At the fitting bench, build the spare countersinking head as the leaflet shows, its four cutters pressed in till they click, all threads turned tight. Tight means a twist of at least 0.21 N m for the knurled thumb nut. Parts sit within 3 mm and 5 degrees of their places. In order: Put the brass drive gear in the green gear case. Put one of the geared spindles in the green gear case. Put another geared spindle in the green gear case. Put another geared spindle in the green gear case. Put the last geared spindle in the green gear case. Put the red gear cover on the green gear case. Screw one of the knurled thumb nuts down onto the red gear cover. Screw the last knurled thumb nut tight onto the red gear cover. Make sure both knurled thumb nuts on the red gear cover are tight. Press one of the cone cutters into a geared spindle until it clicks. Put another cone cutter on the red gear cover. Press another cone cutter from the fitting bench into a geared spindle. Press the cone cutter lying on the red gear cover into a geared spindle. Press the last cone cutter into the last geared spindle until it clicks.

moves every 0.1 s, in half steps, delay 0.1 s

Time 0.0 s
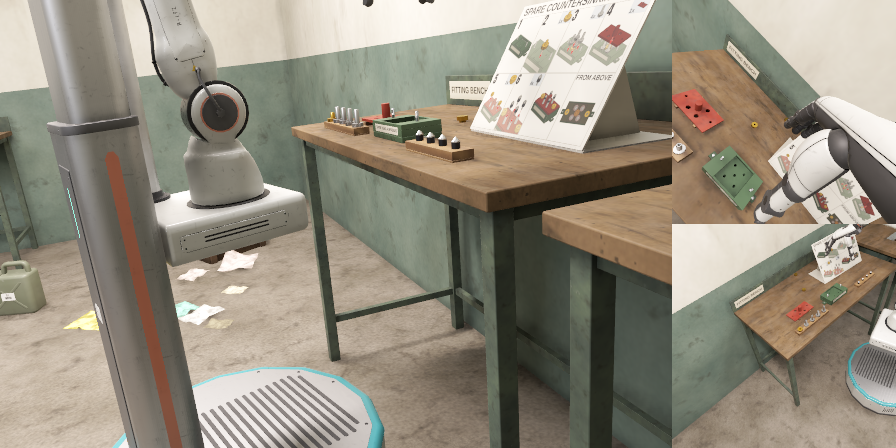C516 R538470588501600499584500554136t521485675i530648677m506649678r482650673l460647646e420430528

hold
B500505500
B502517500
B504533500
B505545500
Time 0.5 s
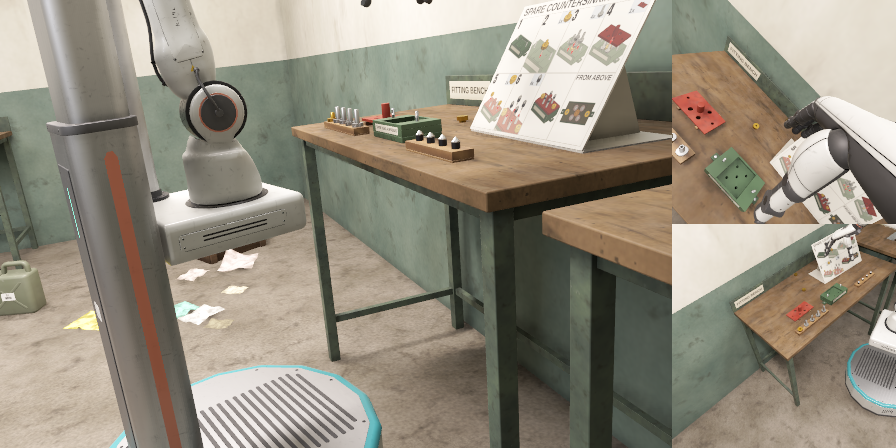C516 R536470593501600500584500554136t521484675i530648677m506649678r482650673l460647646e417430534

R496500505 B505553501
B505552501
B505547500
B504535500
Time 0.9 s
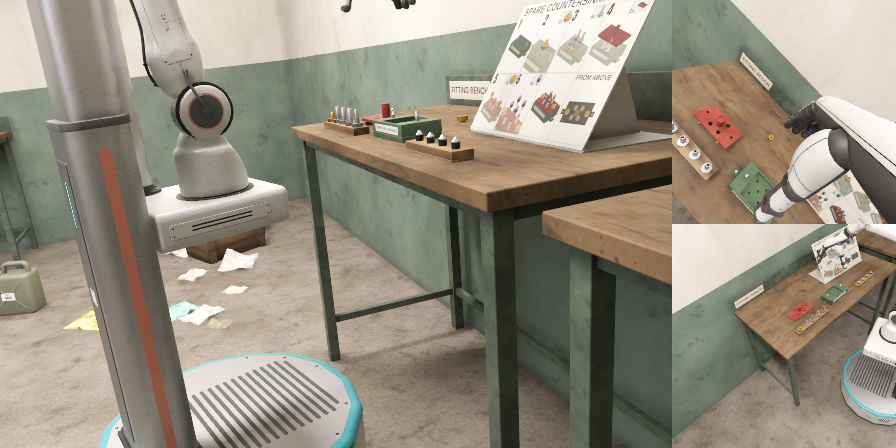C516 R525470615501600499584500555136t521484675i530648677m506649678r482650673l460647646e406430554

B502521500
hold
hold
hold
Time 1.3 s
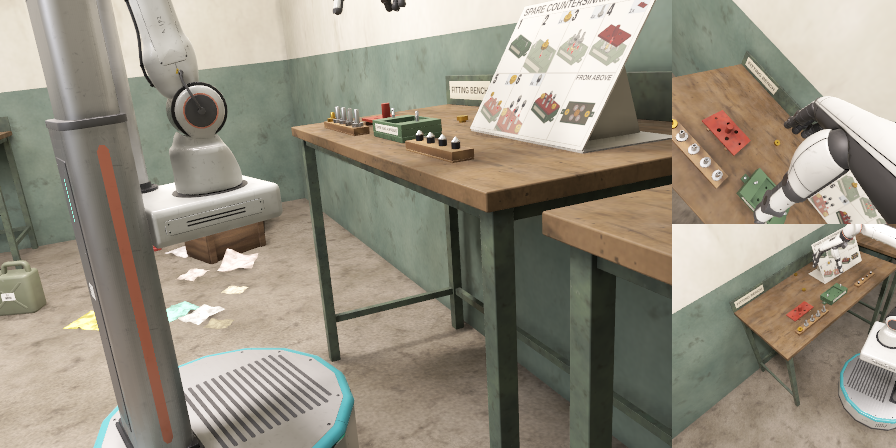C516 R523470618501600499584500555136t521484675i530648677m506649678r482650673l460647646e404430559

hold
hold
hold
hold
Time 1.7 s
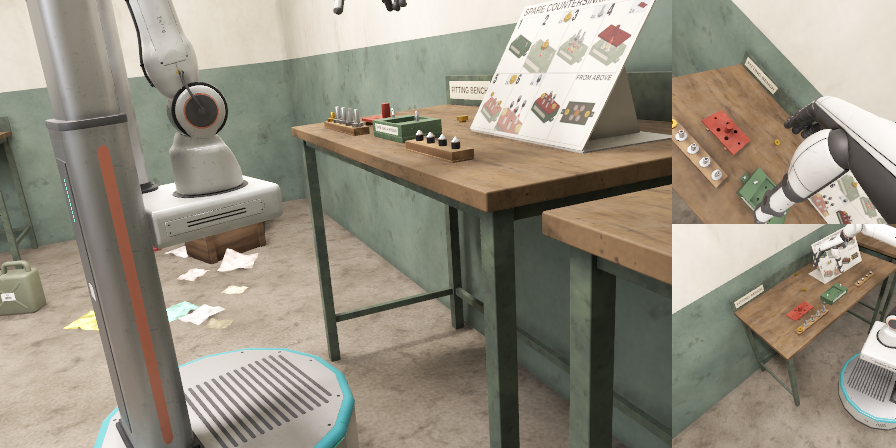C516 R523470619501600499584500555136t521484675i530648677m506649678r482650673l460647646e404430558

hold
Rr500499500
Ri502500500m501500500r500474501l501492504
Ri503500500m502500500r501432485l504456508
Ri503500500m503500500r503413443l509416484
Rr503441428l509420443
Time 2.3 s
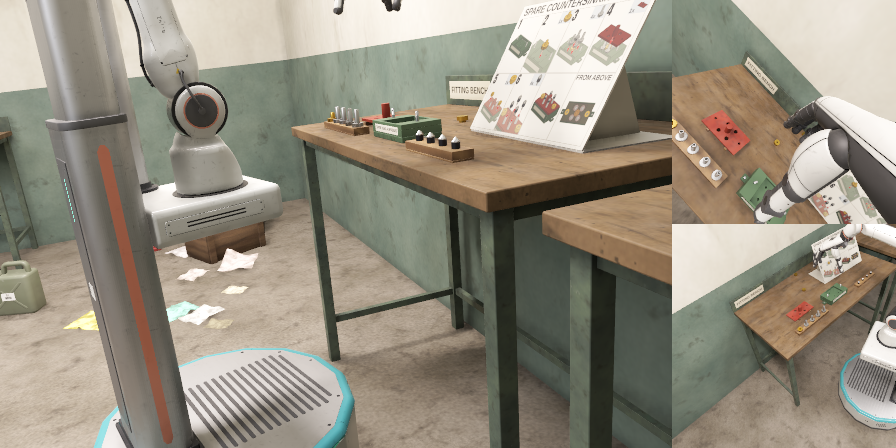C516 R523470619501600499584500555136t521484675i532648677m507649678r483597666l462616655e404430558

Rr503479441l506460436
Rr501498480l501494461
Rr500500497l500502485
R500500500t500502501i500495501m500498500r500500497l501500494
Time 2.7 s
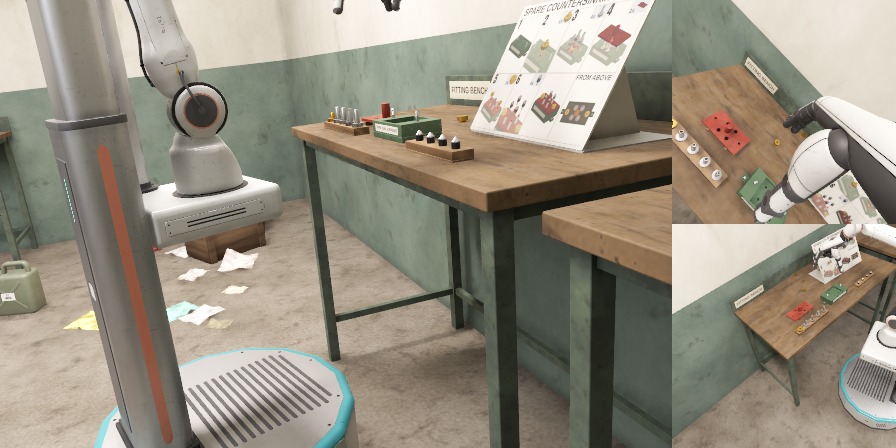C516 R523470619501600499584500554136t521484675i533648677m509649678r486557598l469555590e404430558

R495508509t500507501i500489501m500492500
R488518521500502500500t500513502i500486501m500488500r500500496
R487526530t500514501i501489500m500488500
R484530533501502498500i501489500m500488500
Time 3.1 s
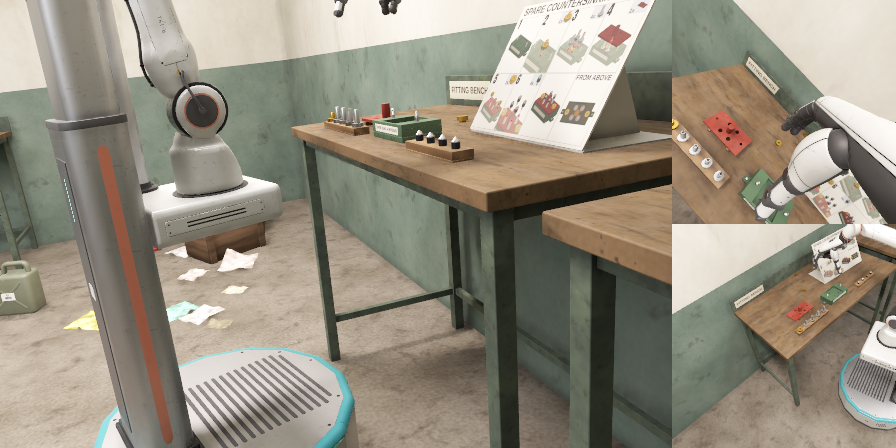C516 R521473622501600499584500554122t521493677i533635678m509639678r486557595l470555585e404431557

R483532535501502498500i500490500m500488500
R484528533501502498500t500503498i500489500m500488500
R484530533t500508500i500489500m500488500
R484530533501502498500t500511500i500489500m500488500
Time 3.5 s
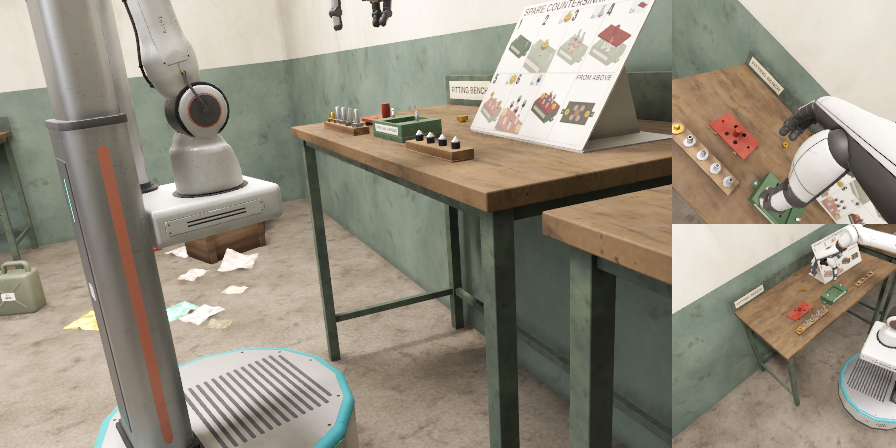C516 R518479630502600500585499553099t522503677i534621678m509624678r486557594l470555585e404431555

R484530533t500512500i500489500m500488500
R484528533501502498500t500510500i500488500m500488500
R484530533t500510500i500488500m500488500
R483530535503502500500t500511500i500487500m500488500
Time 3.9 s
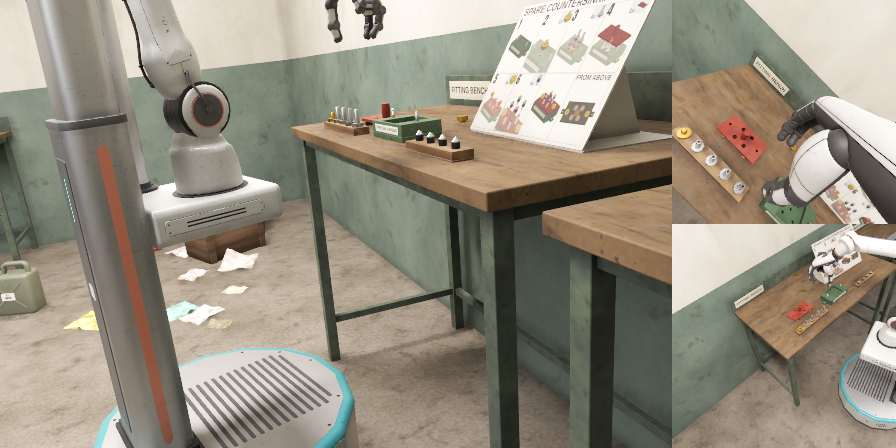C516 R514486637503600500586498551070t522516677i534606678m509608678r486557594l470555585e405431553

R484530533503504500500t500510500i500487500m500488500
R484530533t500511500i500493500m500489500
R486530535500502500500t500511500i500495500m500495500
R486530535t500511500m500496500
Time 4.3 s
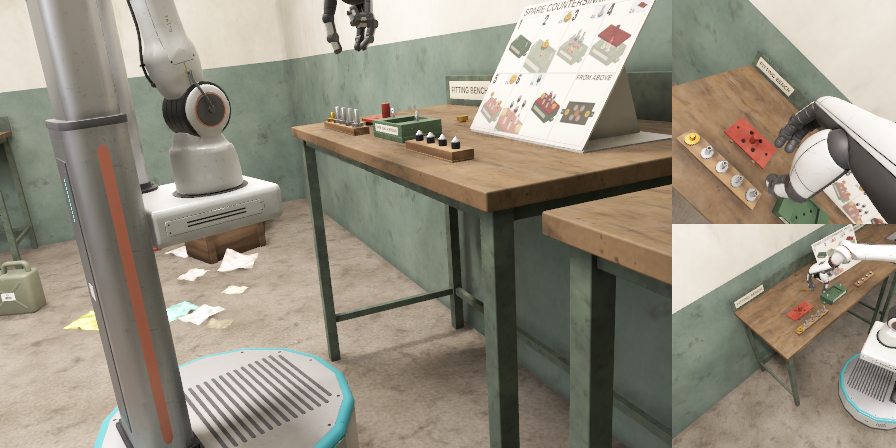C516 R511493645503600501587497550043t522529677i534593678m509594678r486557594l470555585e408430553

R484528533501502498500t500503500m500499500
R483530532t500507498i499495498m500494498r500500498l500500498
R484530533503502500500t500502500i500500499m500499500r500500499l500501500
R484530533503502500500t500505500i500501500
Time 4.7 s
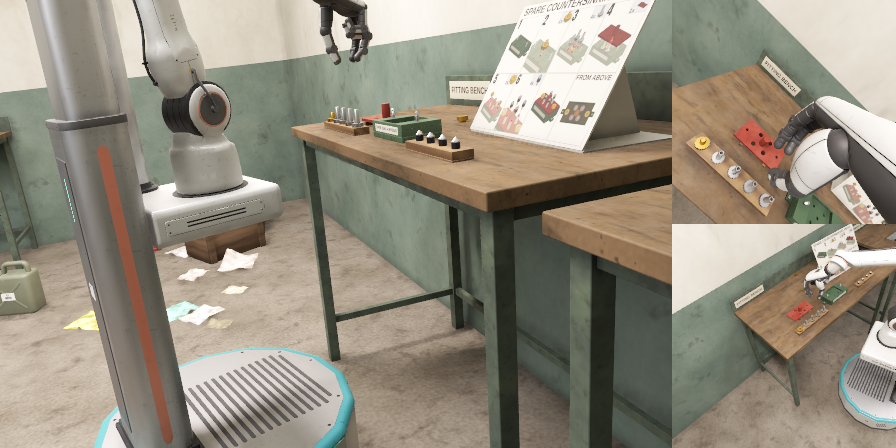C516 R508499653504600501587497548029t522538676i533589677m509589677r486557593l470555584e411430554

R484528533501502498500r500500501l500500501
R484530533501502498500t500508498i500496499m500497498r500500499l501500499
R484530533t499501500i500500501m500501500r500500501l501500500
R484528533501502498500i500501500
